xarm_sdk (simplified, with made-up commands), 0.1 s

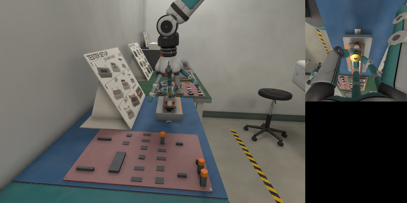R 585 8 108, -3 -14 -99, 81 -58 6, 24, tips 0 -20 147, 113 -37 129, 12 15 148, -12 17 150, -113 -37 129. Camera 358 720 322, 37 -87 -32, -92 -40 2
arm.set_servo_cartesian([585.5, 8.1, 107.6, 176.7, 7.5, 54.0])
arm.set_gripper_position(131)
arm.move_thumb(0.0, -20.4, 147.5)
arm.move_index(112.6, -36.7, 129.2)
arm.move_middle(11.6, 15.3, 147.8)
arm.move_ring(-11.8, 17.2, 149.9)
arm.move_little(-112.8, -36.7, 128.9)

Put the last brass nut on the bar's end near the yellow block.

arm.set_servo_cartesian([585.3, 7.1, 106.6, 176.7, 7.6, 25.2])
arm.set_gripper_position(50)
arm.move_thumb(0.0, -14.8, 145.4)
arm.move_index(112.9, -36.9, 128.9)
arm.move_middle(5.0, 7.7, 144.2)
arm.move_ring(-7.4, 8.4, 146.0)
arm.move_little(-113.1, -36.2, 128.7)
